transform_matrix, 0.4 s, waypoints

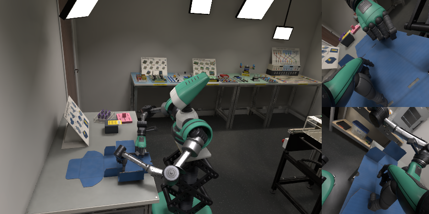R 350 18 887, 2 7 -100, 19 98 7, 30, tips 16 16 107, 16 78 107, 6 44 74, -10 40 66, -21 39 60. L 485 92 863, 0 -1 -100, 19 98 -1, 72, tips 15 12 123, 15 -105 124, 7 -44 74, -9 -41 66, -21 -39 60. Base. Camera 599 1335 1845, -24 -89 -40, -97 23 7
right matrix: -0.982 0.188 0.021 0.350 0.189 0.980 0.067 0.018 -0.008 0.070 -0.998 0.887; gripper: 0.030; thumb: 0.016 0.016 0.107; index: 0.016 0.078 0.107; middle: 0.006 0.044 0.074; ring: -0.010 0.040 0.066; little: -0.021 0.039 0.060
left matrix: -0.982 0.190 0.002 0.485 0.190 0.982 -0.006 0.092 -0.003 -0.005 -1.000 0.863; gripper: 0.072; thumb: 0.015 0.012 0.123; index: 0.015 -0.105 0.124; middle: 0.007 -0.044 0.074; ring: -0.009 -0.041 0.066; little: -0.021 -0.039 0.060
base: 0.000 0.000 0.000

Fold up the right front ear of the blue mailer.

right matrix: -0.982 0.189 0.021 0.352 0.190 0.979 0.070 0.015 -0.007 0.073 -0.997 0.865; thumb: 0.017 0.015 0.107; index: 0.016 0.079 0.107
left matrix: -0.982 0.190 -0.008 0.486 0.190 0.982 -0.001 0.094 0.007 -0.002 -1.000 0.850; gripper: 0.057; thumb: 0.015 -0.003 0.127; index: 0.016 -0.091 0.127; little: -0.021 -0.039 0.059
